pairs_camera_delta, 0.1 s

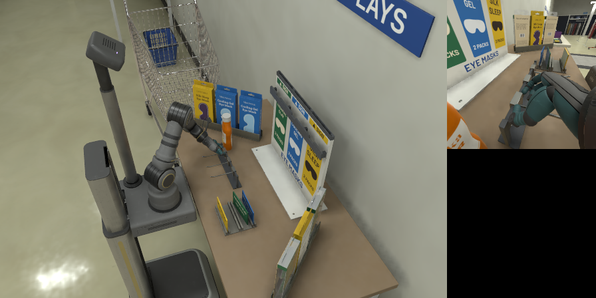R 3 10 1860, 69 36 62, 30 64 -71, 16, tips 13 19 90, 14 58 91, 5 37 59. Base. Camera 1344, -3 -73 -68

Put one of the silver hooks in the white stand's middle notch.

position x=+1 y=+0 z=+0 rotation rx=+0.0 ry=+0.0 rz=+0.1 grip=-15 thumb thumb_x=+1 thumb_y=+5 thumb_z=-1 index index_x=+1 index_y=-5 index_z=-1 middle middle_x=+0 middle_y=+0 middle_z=-4 | base forward=+0 left=+0 turn_left=+0.0
